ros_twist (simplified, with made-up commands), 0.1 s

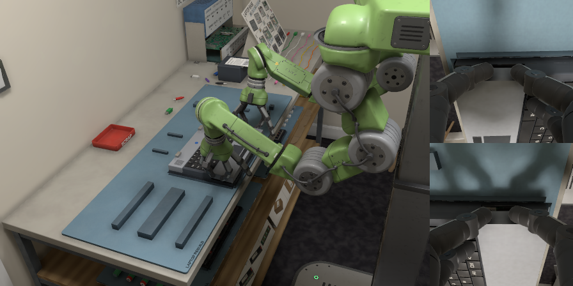R 427 -155 903, 8 23 -97, -100 0 -8, 15, tips 18 -16 147, 18 15 148, -18 89 139, -18 -35 147. L 428 115 904, 8 -24 -97, 100 -1 8, 15, tips 18 16 147, 18 -15 148, -18 -90 139, -18 35 147. Base. Camera -37 1088 1726, 36 -75 -55, -91 -40 -6

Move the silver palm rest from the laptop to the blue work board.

right_twist: {linear: {x: 0.006, y: -0.001, z: -0.002}, angular: {x: 0.00, y: 0.00, z: 0.00}}
right_gripper: {position: 0.018}
right_thumb: {thumb_x: 0.011, thumb_y: 0.005, thumb_z: -0.013}
right_index: {index_x: 0.000, index_y: 0.001, index_z: -0.025}
right_middle: {middle_x: 0.000, middle_y: 0.000, middle_z: 0.000}
right_ring: {ring_x: 0.000, ring_y: 0.017, ring_z: 0.002}
left_twist: {linear: {x: 0.005, y: 0.002, z: 0.000}, angular: {x: 0.00, y: 0.00, z: 0.00}}
left_gripper: {position: 0.020}
left_thumb: {thumb_x: 0.000, thumb_y: 0.000, thumb_z: 0.000}
left_index: {index_x: 0.000, index_y: -0.028, index_z: -0.006}
left_middle: {middle_x: 0.000, middle_y: 0.000, middle_z: 0.000}
left_ring: {ring_x: 0.000, ring_y: 0.000, ring_z: 0.000}
cmd_vel: {linear: {x: 0.000, y: 0.000}, angular: {z: 0.00}}
